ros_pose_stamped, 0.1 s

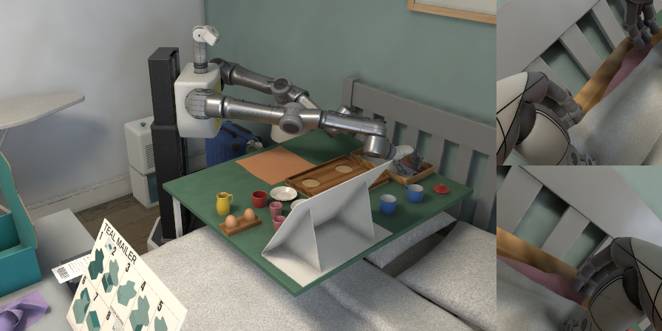R 953 -315 34, 41 18 -89, 82 36 45, 35, tips 14 25 134, 24 77 135, 6 77 135, -11 77 131. L 844 -170 34, 24 5 -97, -95 -20 -25, 36, tips 14 -24 134, 25 -77 135, 6 -77 135, -11 -77 131. Base. Camera 449 -2114 978, -8 88 -47, 100 8 -1
right_pose: {position: {x: 0.9530, y: -0.3147, z: 0.0340}, orientation: {x: 0.531, y: 0.815, z: 0.194, w: 0.126}}
right_gripper: {position: 0.0349}
right_thumb: {thumb_x: 0.0145, thumb_y: 0.0255, thumb_z: 0.1339}
right_index: {index_x: 0.0244, index_y: 0.0766, index_z: 0.1352}
right_middle: {middle_x: 0.0064, middle_y: 0.0766, middle_z: 0.1353}
right_ring: {ring_x: -0.0115, ring_y: 0.0770, ring_z: 0.1312}
left_pose: {position: {x: 0.8436, y: -0.1700, z: 0.0344}, orientation: {x: -0.770, y: 0.625, z: -0.079, w: 0.097}}
left_gripper: {position: 0.0364}
left_thumb: {thumb_x: 0.0143, thumb_y: -0.0244, thumb_z: 0.1343}
left_index: {index_x: 0.0247, index_y: -0.0769, index_z: 0.1353}
left_middle: {middle_x: 0.0063, middle_y: -0.0772, middle_z: 0.1354}
left_ring: {ring_x: -0.0112, ring_y: -0.0773, ring_z: 0.1315}
base: {forward: 0.0000, left: 0.0000, turn_left: 0.000}

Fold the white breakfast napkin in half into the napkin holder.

right_pose: {position: {x: 0.9548, y: -0.3128, z: 0.0348}, orientation: {x: 0.530, y: 0.815, z: 0.194, w: 0.126}}
right_gripper: {position: 0.0370}
right_thumb: {thumb_x: 0.0146, thumb_y: 0.0242, thumb_z: 0.1337}
right_index: {index_x: 0.0244, index_y: 0.0765, index_z: 0.1353}
right_middle: {middle_x: 0.0064, middle_y: 0.0771, middle_z: 0.1350}
right_ring: {ring_x: -0.0115, ring_y: 0.0771, ring_z: 0.1312}
left_pose: {position: {x: 0.8450, y: -0.1688, z: 0.0358}, orientation: {x: -0.770, y: 0.625, z: -0.078, w: 0.097}}
left_gripper: {position: 0.0367}
left_thumb: {thumb_x: 0.0137, thumb_y: -0.0243, thumb_z: 0.1347}
left_index: {index_x: 0.0247, index_y: -0.0772, index_z: 0.1352}
left_middle: {middle_x: 0.0062, middle_y: -0.0774, middle_z: 0.1353}
left_ring: {ring_x: -0.0111, ring_y: -0.0764, ring_z: 0.1318}
base: {forward: 0.0001, left: 0.0000, turn_left: 0.000}
